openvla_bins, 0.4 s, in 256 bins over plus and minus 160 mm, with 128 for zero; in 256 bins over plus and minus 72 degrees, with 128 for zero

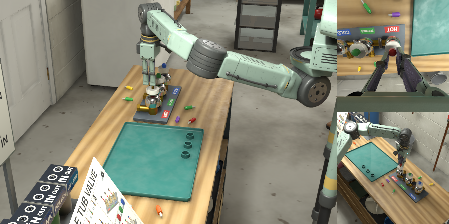R -65 -119 1735, -1 88 47, -26 45 -85, 18. Camera 869, 1 -88 -47

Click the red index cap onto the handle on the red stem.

128 139 134 128 128 128 0
